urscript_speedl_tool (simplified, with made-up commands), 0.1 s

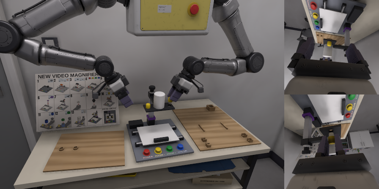R 149 347 751, -48 87 -10, 22 2 -97, 20. L -67 329 699, 48 87 13, -23 -2 97, 94. Base. Camera 584, 0 41 91, 100 -1 0

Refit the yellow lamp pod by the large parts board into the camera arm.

right: speedl(in_tool([0.004, 0.000, 0.034, 0.00, 0.00, 0.00]), a=5)
right: rq_move(213)
left: speedl(in_tool([0.000, 0.000, 0.000, 0.00, 0.00, 0.00]), a=5)
left: rq_move(1)
set_base([0.000, 0.000, 0.00])
